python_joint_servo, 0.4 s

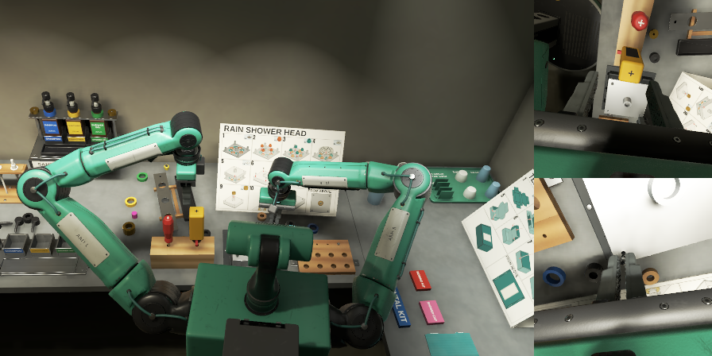R joints 123 22 -110 109 -63 75 -102, 489 -33 86, 0 0 -100, 0 100 0, 7. L joints 141 51 -89 116 139 -110 -8, 343 220 324, -1 0 -100, 99 13 0, 58. Torso joints 476. Base. Camera -611 53 1306, 73 -3 -69, 5 -99 9
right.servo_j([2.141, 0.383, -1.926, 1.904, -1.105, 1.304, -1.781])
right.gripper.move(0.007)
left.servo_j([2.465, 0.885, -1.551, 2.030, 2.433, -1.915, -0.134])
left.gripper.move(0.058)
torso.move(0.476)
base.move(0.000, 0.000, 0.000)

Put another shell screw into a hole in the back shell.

right.servo_j([2.126, 0.380, -1.934, 1.907, -1.122, 1.291, -1.775])
right.gripper.move(0.000)
